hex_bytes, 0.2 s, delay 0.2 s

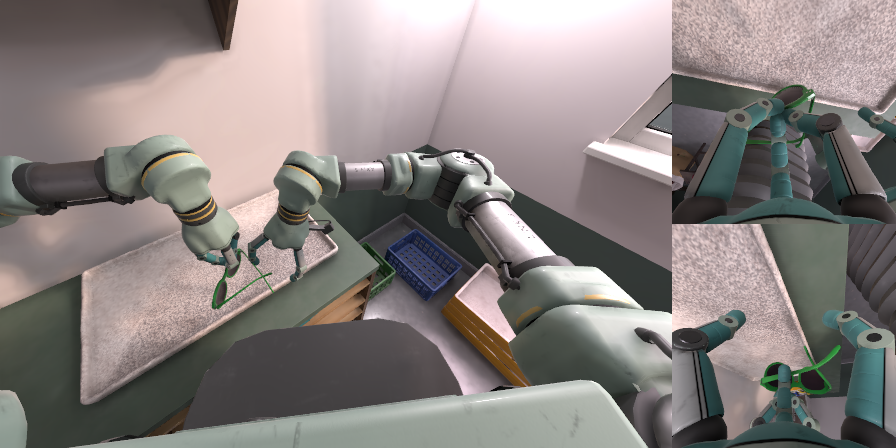R -135 463 288, -33 94 -9, -22 -17 -96, 93, tips 0 -56 147, 48 28 147, -45 27 147. L -231 425 260, 0 100 -1, 20 1 98, 1, tips 0 4 144, 14 0 148, 5 -5 138. Base. Camera 597, 0 76 65, 100 0 0

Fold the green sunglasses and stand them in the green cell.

7997AF8138008008004BF80080080080080080080080080085E852800800800800FFF800800800800800800800800800800800800
